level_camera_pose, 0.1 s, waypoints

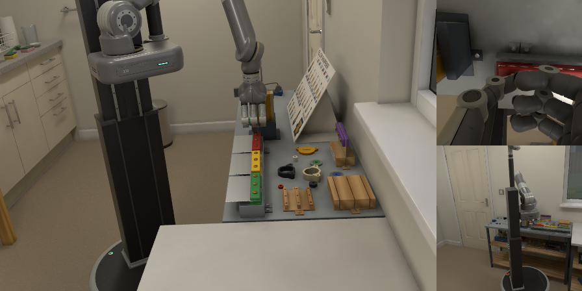R 76 599 1539, 0 100 0, -8 0 -100, 0, tips 0 1 175, 30 14 132, 0 15 132, -30 14 132. Base. Camera 1457, -4 39 92, 100 10 0
R519650635500600500492500400000t500500500i500500500m500500500r500500500 B500500500

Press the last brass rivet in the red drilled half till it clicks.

R519646634500600500492500400000t500497502
